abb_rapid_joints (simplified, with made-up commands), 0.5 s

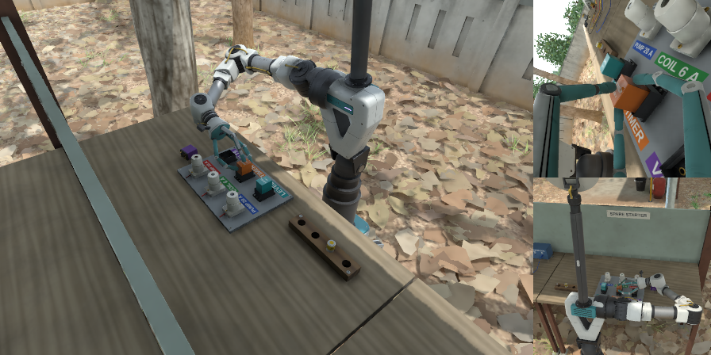R joints 63 85 -74 120 -26 52 -95, 429 -119 72, -1 94 -34, -1 -34 -94, 36, tips 0 -16 195, 27 9 199, -28 9 199. Torso joints 207. Base. Camera 897 639 775, -45 -60 -65, -80 60 1
MoveAbsJ [63.0,85.3,-73.5,119.8,-26.1,51.6,-95.3], v10, fine, tool0;
g_MoveTo 36.2;
Set_thumb [0.0,-16.2,194.9];
Set_index [26.5,9.2,198.8];
Set_middle [-27.6,9.5,198.9];
Set_torso [207.4];
Set_base [0.0,0.0,0.0];

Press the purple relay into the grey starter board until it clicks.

MoveAbsJ [68.7,88.8,-67.5,118.2,-33.5,59.4,-95.3], v100, fine, tool0;
g_MoveTo 59.4;
Set_thumb [0.0,-35.0,199.3];
Set_index [32.2,17.4,199.7];
Set_middle [-31.8,17.2,199.5];
Set_base [-0.2,0.0,0.0];
